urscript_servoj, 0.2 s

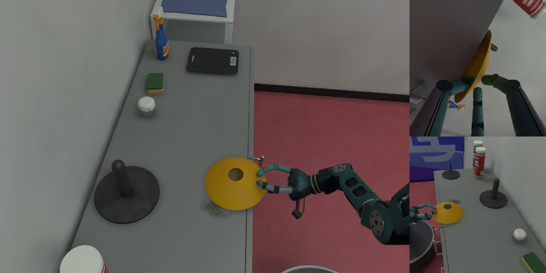R joints 38 -2 63 58 -68 -110, 434 16 30, 71 70 5, -3 -4 100, 15, tips 0 -14 153, 15 8 152, -15 8 152. Torso joints 751. Camera 128 501 891, 49 -41 -77, -63 -78 1
servoj([0.6701, -0.0264, 1.1060, 1.0172, -1.1949, -1.9124])
rq_move(229)
set_thumb([0.000, -0.014, 0.153])
set_index([0.015, 0.008, 0.152])
set_middle([-0.015, 0.008, 0.152])
set_torso([0.751])

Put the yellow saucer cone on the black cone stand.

servoj([0.6921, 0.0208, 0.9546, 1.1491, -1.2020, -2.0646])
rq_move(255)
set_thumb([0.000, -0.008, 0.153])
set_index([0.011, 0.006, 0.152])
set_middle([-0.011, 0.006, 0.152])
